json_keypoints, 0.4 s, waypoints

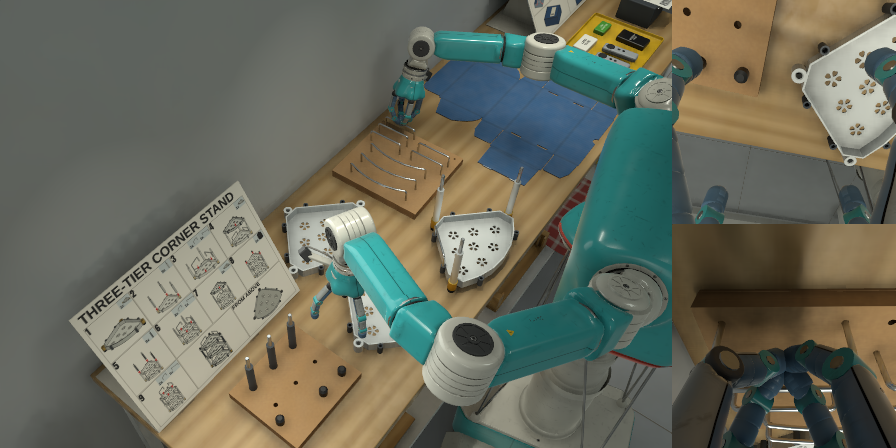R 620 -294 64, 6 30 -95, -56 80 22, 0, tips 0 -6 121, 7 0 122, 0 7 122, -7 0 122. L 475 357 193, -1 1 -100, 71 -70 -1, 120, tips 0 66 123, 67 0 123, 0 -67 123, -66 0 123. Camera 202 988 1268, 27 -57 -77, -90 -43 0
{"right": {"points": [613.1, -330.0, 177.9, 625.6, -301.7, 61.5, 614.4, -285.7, 65.9], "thumb": [0.0, -5.5, 121.1], "index": [6.6, 0.0, 121.8], "middle": [0.0, 6.7, 121.7], "ring": [-6.9, 0.0, 121.6]}, "left": {"points": [475.6, 356.3, 312.9, 524.6, 307.9, 192.2, 425.1, 406.5, 193.6], "thumb": [0.0, 66.4, 123.0], "index": [66.8, 0.0, 123.2], "middle": [0.0, -67.1, 123.2], "ring": [-66.2, 0.0, 123.2]}}

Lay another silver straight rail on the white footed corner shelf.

{"right": {"points": [613.4, -328.2, 195.2, 626.2, -301.0, 78.6, 615.1, -284.9, 82.9], "thumb": [0.0, 16.5, 103.2], "index": [-26.4, 0.0, 90.8], "middle": [0.0, -25.3, 90.7], "ring": [25.1, 0.0, 91.6]}, "left": {"points": [475.7, 356.2, 313.0, 524.7, 307.8, 192.3, 425.0, 406.5, 193.7], "thumb": [0.0, 66.2, 123.0], "index": [67.1, 0.0, 123.1], "middle": [0.0, -67.2, 122.8], "ring": [-66.5, 0.0, 123.1]}}
